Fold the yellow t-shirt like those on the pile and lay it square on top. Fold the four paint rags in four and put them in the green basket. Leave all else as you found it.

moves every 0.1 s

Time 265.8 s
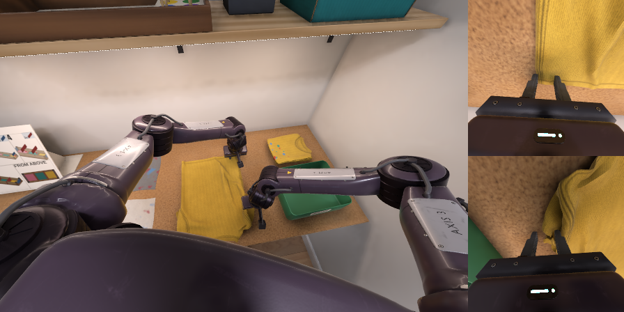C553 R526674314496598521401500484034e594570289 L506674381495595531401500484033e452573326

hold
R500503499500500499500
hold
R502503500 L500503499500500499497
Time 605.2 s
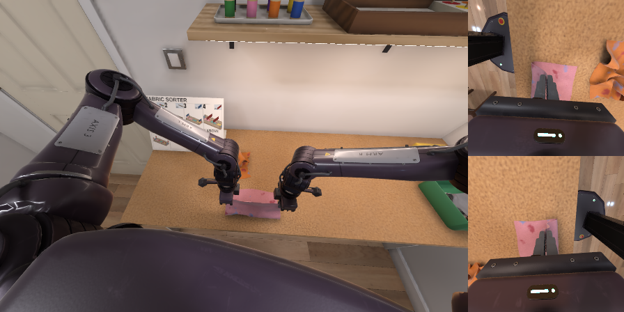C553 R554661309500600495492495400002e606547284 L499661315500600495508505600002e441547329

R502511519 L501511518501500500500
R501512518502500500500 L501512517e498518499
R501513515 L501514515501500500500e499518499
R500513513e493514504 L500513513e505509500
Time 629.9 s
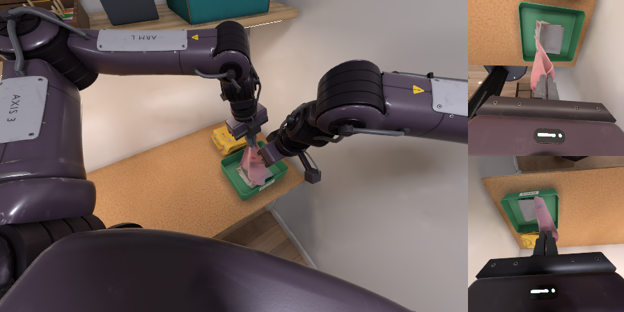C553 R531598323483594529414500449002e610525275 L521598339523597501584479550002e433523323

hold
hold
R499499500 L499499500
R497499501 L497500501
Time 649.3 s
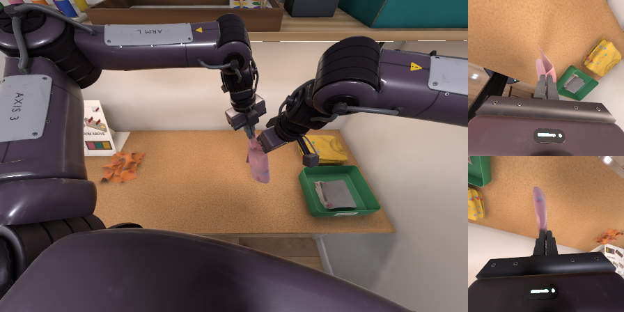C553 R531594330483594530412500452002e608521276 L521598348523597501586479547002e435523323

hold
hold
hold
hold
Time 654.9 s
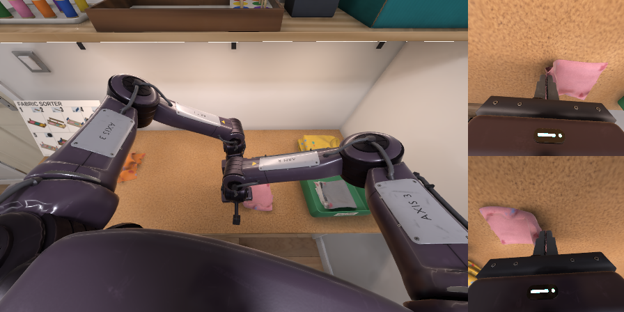C553 R508664317504597524400505494002e572562297 L508666337506598479600495506002e449550329

R482515499500501501500e486522497 L485514498e493512498
R483515499501502500500e488527494 L485513499501501500500e490515499
R484515498e488527493 L486513499500502500500
R485514498500501500500e488524492 L487512499
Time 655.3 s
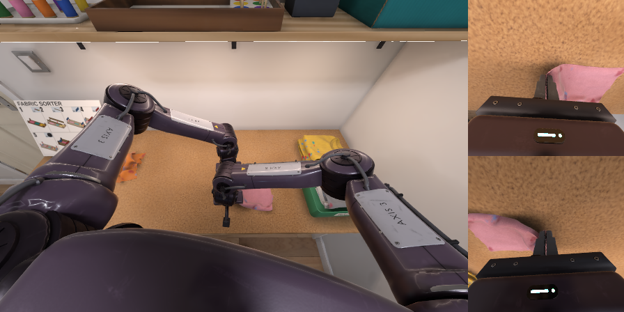C553 R500671317504597524400505496002e566573295 L501672337506598479600494503002e445555329

R487513499e490521492 L489510499
R489510499e491517493 L491508499501501501500
R492508498e493512495 L493506498
R494505498e496509496 L496503499
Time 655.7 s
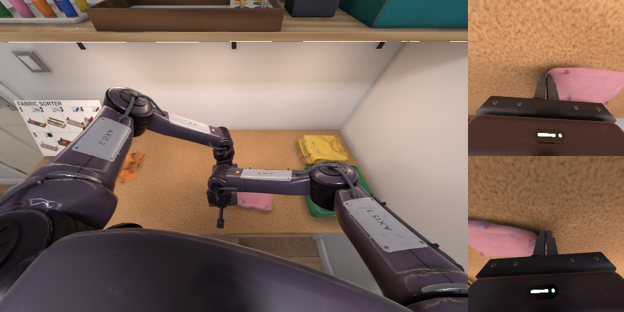C553 R496675317505597524400505497002e562580292 L498675337505598480600495503002e443557328

R497502499e498508496 L498502499e498507499
R499500499500501500500
L500500499500500500500
hold
hold
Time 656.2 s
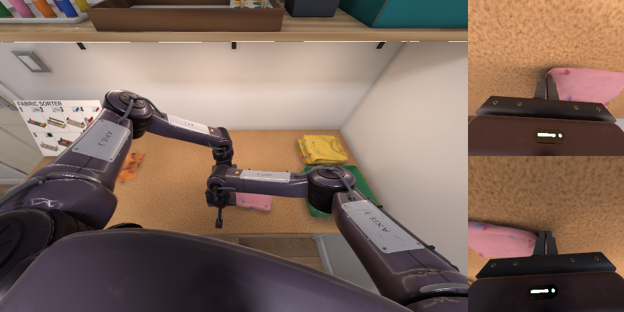C553 R495676317505597524400505497002e561582291 L497676337506598479600495503002e442558328

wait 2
R501500499500500500510 L500499499500500500510
R501500499500500500506 L500499499500500500506
hold
R500500498
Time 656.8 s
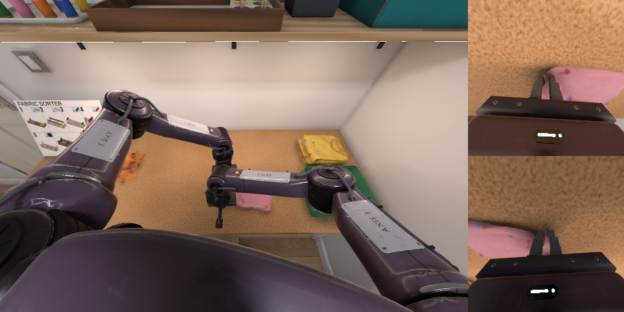C553 R495676317505597524400506497012e561582291 L497676337506598479600495503012e442558328

hold
hold
hold
hold
R501499499500500501509 L501499499500500500510
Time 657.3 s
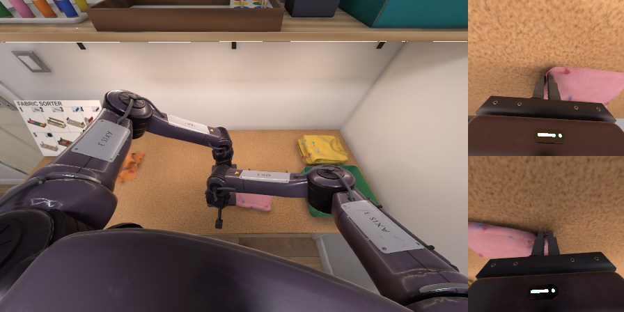C553 R495676317505597524400505497007e561583291 L497676337506598479600495503007e442558328

L500499499
R500499499
hold
hold
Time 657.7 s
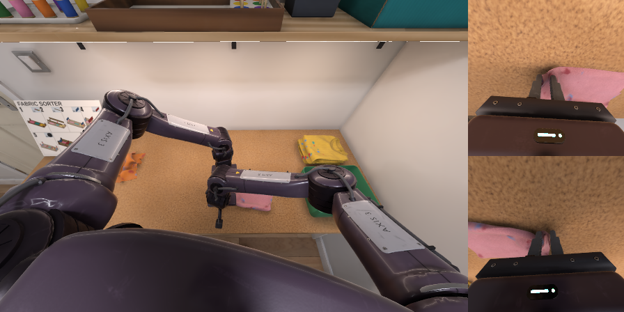C553 R495676317504597524400505497016e561583291 L497676337506598479600495503017e442558328

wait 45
R501499499500500500512 L500499499500500500511
R500499499
hold
hold
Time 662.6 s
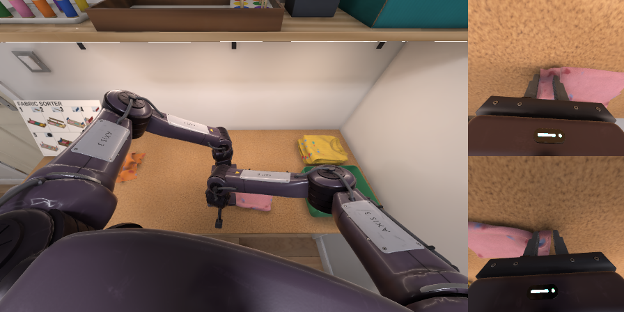C553 R495676317504597524400505497028e561583291 L497676337506598479600495503028e442558328

hold
hold
R500499499501500500504 L500499498501500500504
R500498499 L500498498
R499497499500500500500 L499496499
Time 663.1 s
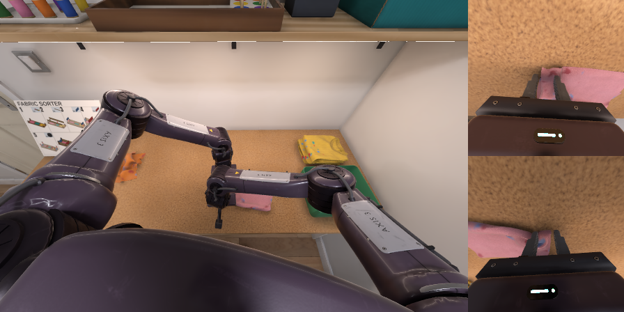C553 R495676317504597525400505497032e561583291 L497676337506598480600495503032e441558328

R499494499 L499494499
R500491499500500500504 L499491499500500500505
R501488499500499500500 L499488499500499500500
R501486499500498500500 L499486498500498500500
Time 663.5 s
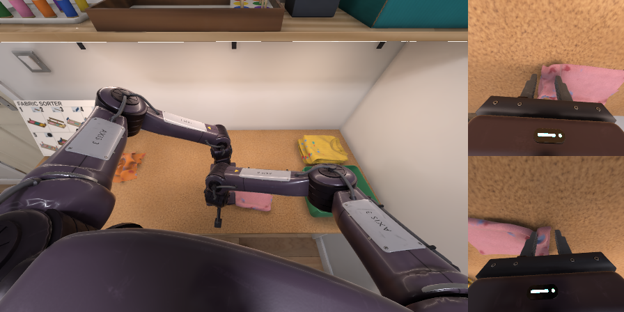C553 R494672317504597524400505497036e561581292 L496672337506598480600494503037e439556328

R501486499500498500500 L498486498
R501487499500498500500 L498487499500499500500
R502490499 L498490499
R501494499 L499494499500499501500
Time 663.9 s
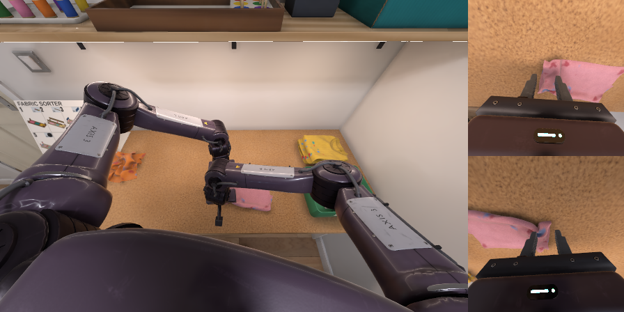C553 R494667317503597524400505494036e563579293 L495668337507598480600494505037e436553328

hold
hold
hold
R503498499500499500500 L500498498500499500500
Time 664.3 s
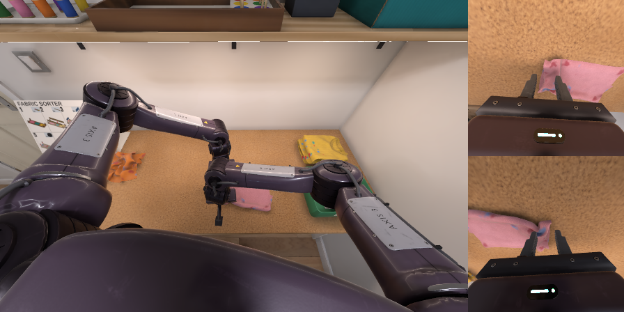C553 R495667317503597524400505494036e563579293 L495667337506598480600495506037e436553328

R505498499500497500500 L500497499500497500500
R508497500500495500500 L500497500500495500500
R511496500499493500503 L500496500501493501500
R515495501498490500500 L499495499502490501500
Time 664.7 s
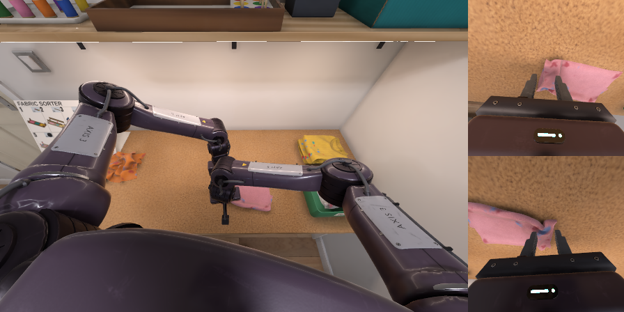C553 R499665317501597523401505485036e567578293 L495665338507598481599496515037e435553327

R519495502498488500500e522489502 L499494500502488501500
R522494503498486500500 L498494500501486502500
R523494503498485500500 L498494501502484502503
R523495504498484500500 L499495500502483502500
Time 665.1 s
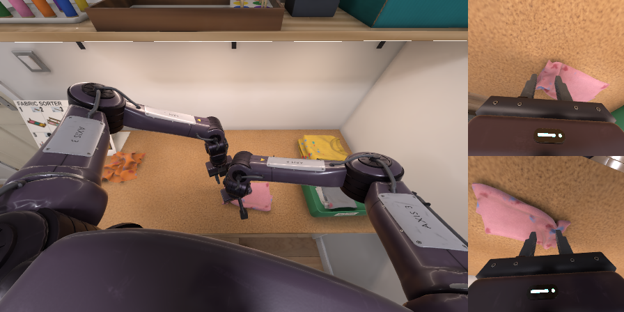C553 R507663319497598520406504466039e578573293 L494663338508599485594497534037e430553326

R523496505498484499500 L499496500502483502500
R523496506497484499500 L500496500502484501500
R523497506497484500500 L499497500502484501500e497499499
R522498506498484500500 L500498500502483502500
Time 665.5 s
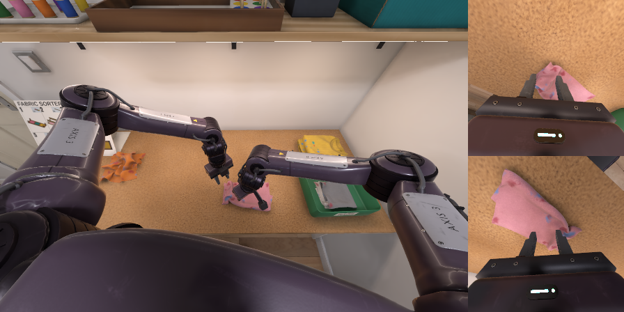C553 R518662322493599515419503441039e588569291 L493662339509599491580498560040e427553325

R522498506498484500500 L501498500502483502500
R521499507498484499500 L500498499501484502500
R520499507498484498500 L500499499501484502500
R520500507498484498500 L501500500501484502500
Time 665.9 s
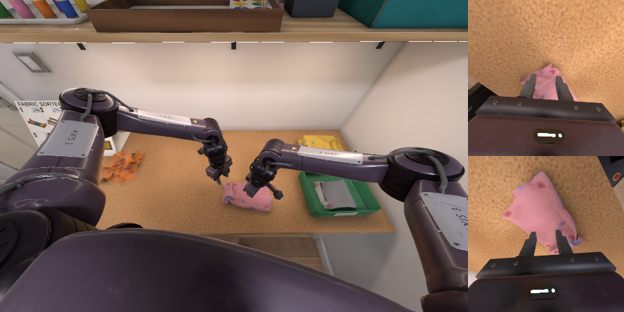C553 R527662326492599510436502423039e594565289 L493662339508600495563499578040e426554325

R520501508498484497500e503490501 L501501500501484502500
R519502510499484497500e499489503 L501502499501484503500
R518503510499483497500 L502503499501484503500
R519504510498483497500 L502504500500484502500
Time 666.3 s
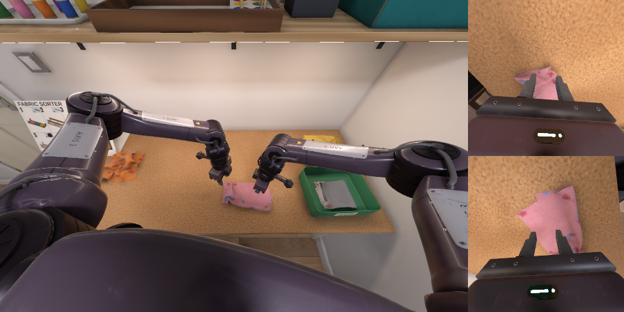C553 R534663330494600506455503411039e595561290 L493663339506600498544500590040e427557325

R518504511498484497500 L502505500500484502500
R517505512499484498500 L503505499501484502500
R517506512499484498500 L503505499501484502500
R516506511499485497500 L503506499500486502500
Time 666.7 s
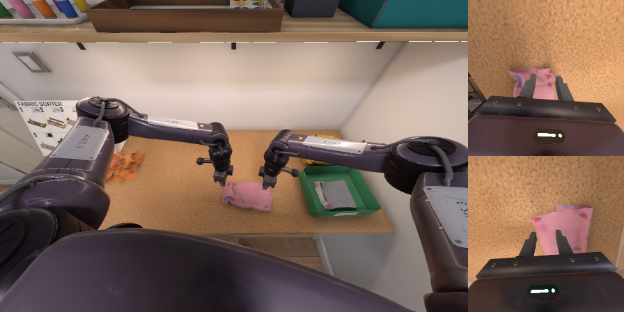C553 R543666336497600502482501402039e593559291 L494666340503600499517500598040e429560325

R513505510499487497500 L503506499500488502500
R510504508499489498500 L502504499501490502500
R508503506500492499500 L502503499501492501500e508502502
R506502503500495499500 L502502499500494501500
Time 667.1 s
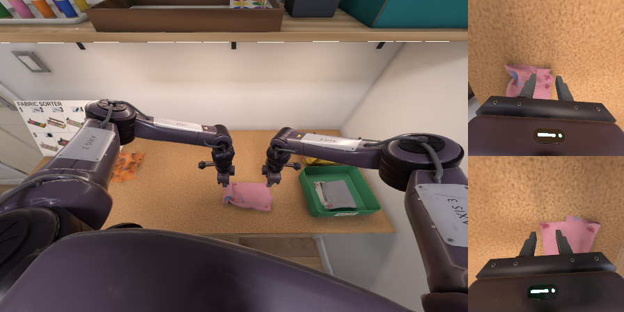C553 R547668339500600500497500400039e590558292 L496668340500600500503500600040e432562325

R503501501500497499500 L501501499500497501500
hold
hold
hold
hold
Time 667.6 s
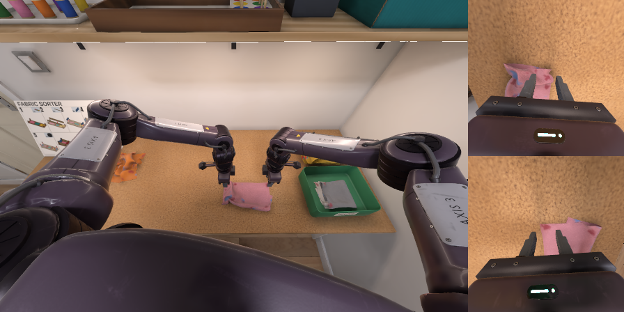C553 R547668340500600500499500400039e589558293 L496668340500600500502500600040e433562326

R501501499 L500500499
R501502499 L501501499501499500500
R500503498 L501503499
R499505498 L501505499501500500500
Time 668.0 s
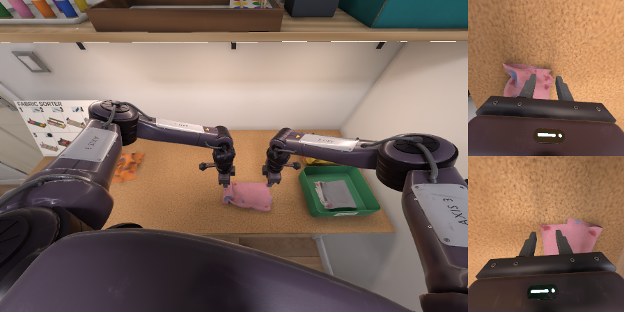C553 R548669340500600500499500400039e589559293 L496669340500600501501499600040e433563326

R500508498 L500507499502501500500
R500510498 L501508499503500500500
R500511499 L501510499503500500500
R500512499 L501511500503500500500
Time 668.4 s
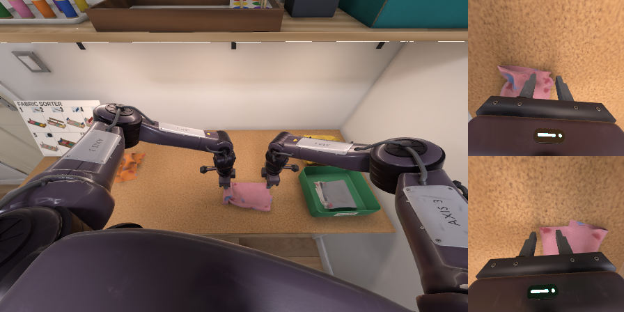C553 R547675340500600500499500400039e587562293 L496674340500600505501495600040e434565325

R500511498 L501510500503500500500
R499510498500500501503 L500509500
R499508499 L500507499502500500500
R500506498 L501505499502500500500
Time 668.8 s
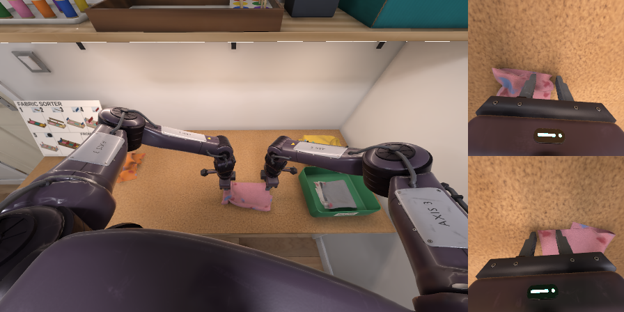C553 R547679340499600500499500400039e585565293 L496678340500600508501492600040e435567325

R500503499 L501504499
R501502499500500500503 L500502499501500500500
L500502499
hold
hold
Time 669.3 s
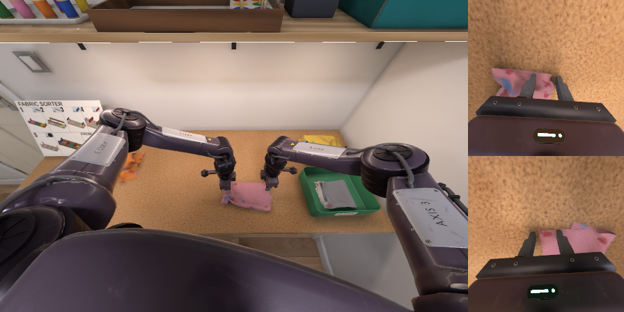C553 R547679340499600499499499400042e585566293 L496678341500600509501491600040e435568325

hold
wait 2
R501502498500500499494 L500502499500500500495
hold
hold
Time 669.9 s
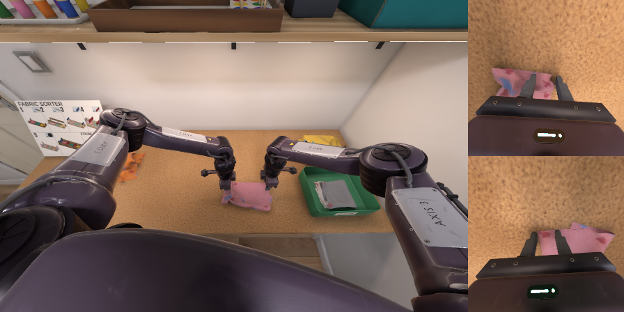C553 R547679340500600499499499400036e584566294 L496678341500600508501492600040e435568325

hold
R500502499501500500495 L500502499501500500495
R500502498 L500502498
R501502497501500500494 L500501498501500500495
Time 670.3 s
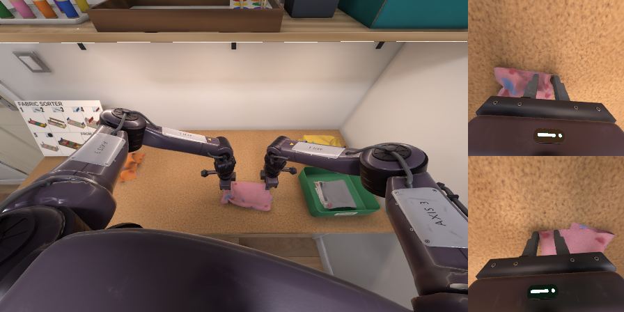C553 R547679340500600499499499400031e585566294 L496679340500600508501492600030e435568325

R501502496 L500501497
R501502497500500500495e499499500 L500501497500500500495
R501502496e499499500 L500501496
R501502497501500500495e500501500 L500501496500500500495
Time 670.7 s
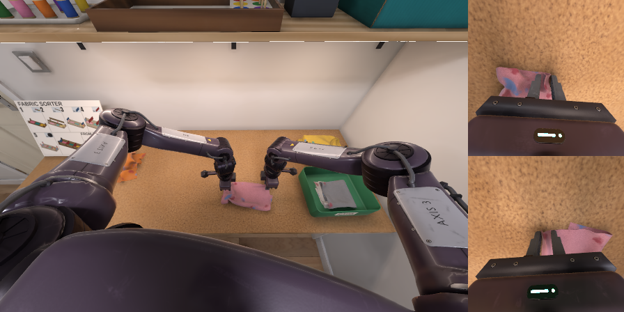C553 R547679339500600499499499400020e585565293 L496678339500600508501492600019e435568325

R501502496 L500501495
R501502496501500500495 L500501496501500500495
R501502495 L500501496
R501502496500500500497 L499501496500500500497
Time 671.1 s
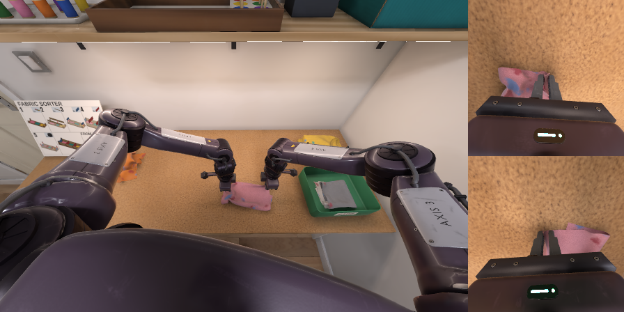C553 R547679338500600500499500400010e587565293 L497679338500600509501491600010e435568325

R501502495 L499501495
R500502496500500500495 L499500495499500500495
R500501495 L500500495
R501501495 L500500496
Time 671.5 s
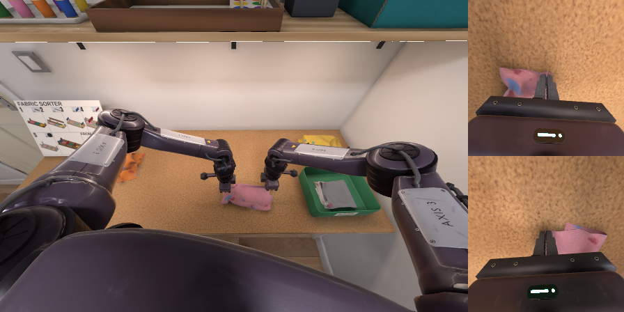C553 R547679336500600499499499400002e587564293 L496679337500600509501491600002e434568325

R501501495 L500500496
R501501495
hold
L500500498
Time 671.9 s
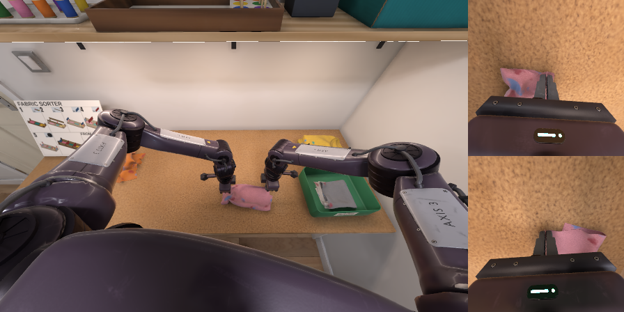C553 R547679336500600500499500400002e588564292 L496679336500600508501492600002e434568325

hold
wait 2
R501500497 L500499499
R501498497 L500498499
R501495498501500500500 L500495498499500500500
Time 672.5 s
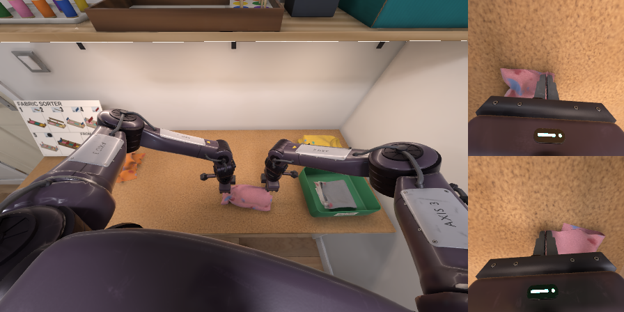C553 R547679335500600499499499400002e588564292 L496678336500600508501492600002e434568324

R501491499502500500500 L499491498498500500500
R501486498503500500500 L499487498498500500500e500492502
R501482498503500500500 L500484497497500500500e501489503
R501477497 L500479497
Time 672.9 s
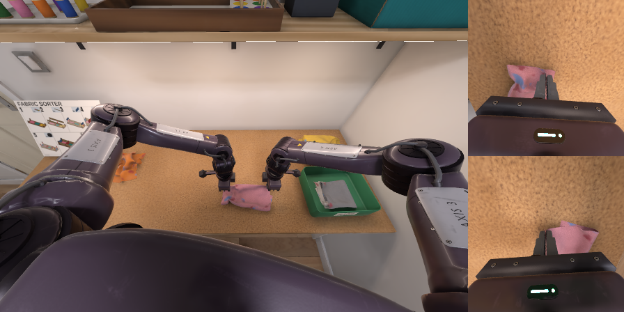C553 R547672335500600503499503400002e592561291 L496672335500600504501496600002e433565325

R501474496 L499474496498500501500
R501470495499500500500 L499470494498500501500
R501466493498500500500e506479499 L500467493498500500500
R501464493 L500464493
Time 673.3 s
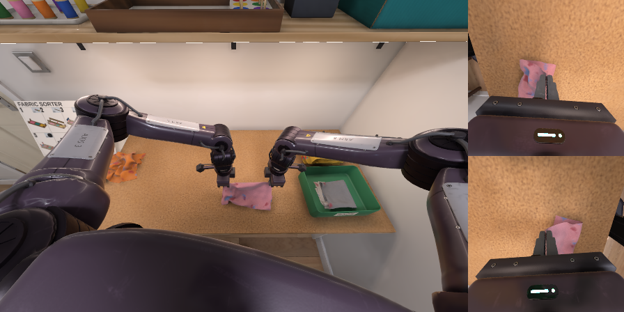C553 R548661333500600502499502400002e596553290 L495661333500600502501498600002e430559325

R500464494499500500500 L499464495499500500500
R501465496 L500465497e496480501
R501466499499500500500 L500465499499500500500e500473502
R501466503 L500465503
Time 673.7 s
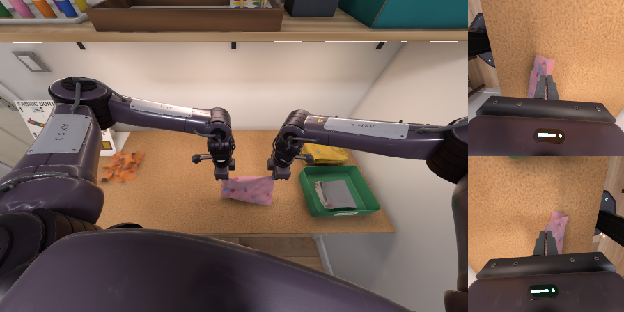C553 R548643332500600501499501400002e599545288 L495643333500600501501499600002e427549325

R501465506e497480500 L500465506e503464499
R500466508e493474501 L499467508e507461498
R500468510e491474501 L499467511e505467496
R500471511 L500471510e504474496
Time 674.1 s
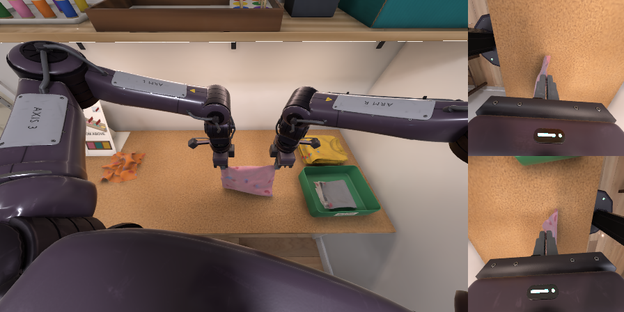C553 R548628337500600500499500400002e598533288 L495628337500600501501499600002e427534324

R501475511 L500475510e504482497
R501479510e490486502 L500479510e503488498
R500483509e488484501 L500483510e505488498
R500487507500500500500e490489502 L500487508e506488498
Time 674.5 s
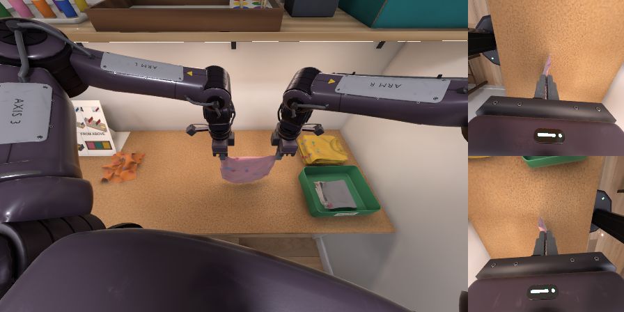C553 R548620341500600500499500400002e595526287 L495620342500600500501500600002e428526322

R501491505 L500490505500500500500e506491499
R501494503 L500494503e505495500
R501497502 L500497502
L501498500
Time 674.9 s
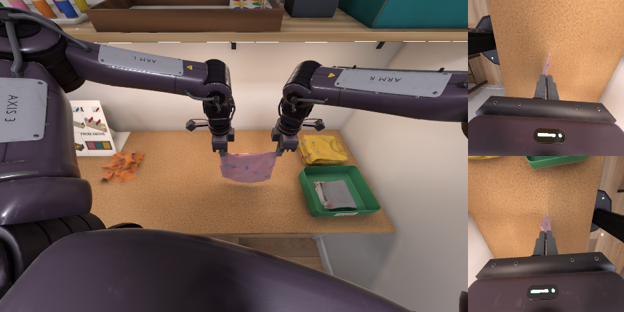C553 R548618343500600500499500400002e593525288 L495618344500600500501500600002e428523322

hold
R500499498
hold
hold
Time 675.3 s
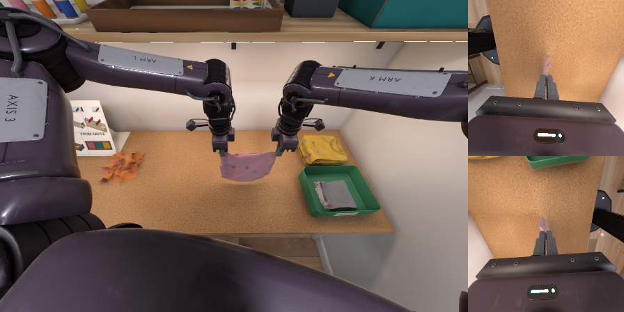C553 R548618343500600500499500400002e593525288 L495618344500600500501500600002e429523322

hold
hold
hold
hold
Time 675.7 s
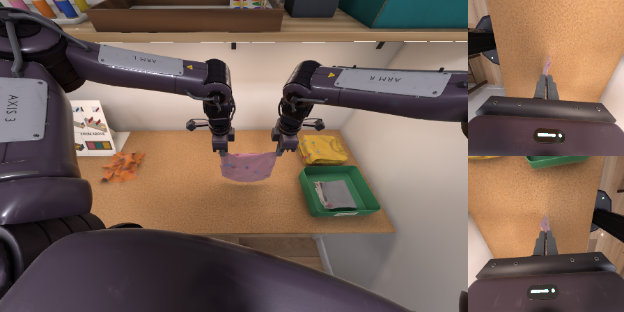C553 R548618343500600500499500400002e593525288 L495618344500600500501500600002e429523321

hold
hold
hold
hold
